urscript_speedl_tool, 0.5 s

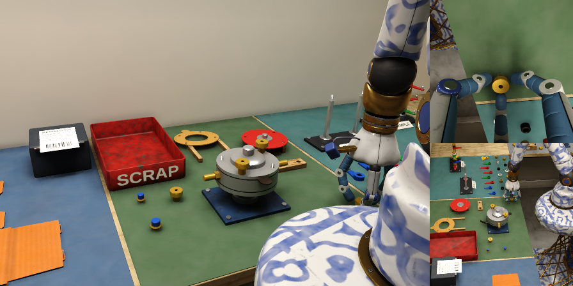R 298 402 628, 0 100 0, 22 0 98, 32, tips 0 -24 147, 21 12 147, -21 11 146. Base. Camera 429, 1 42 91, 100 -3 0

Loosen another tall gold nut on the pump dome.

speedl(in_tool([0.063, -0.023, -0.128, -0.01, 0.00, 0.85]), a=5)
rq_move(197)
set_thumb([0.000, 0.000, 0.000])
set_index([0.000, 0.000, 0.000])
set_middle([0.000, 0.000, 0.000])
set_base([0.000, 0.000, 0.000])
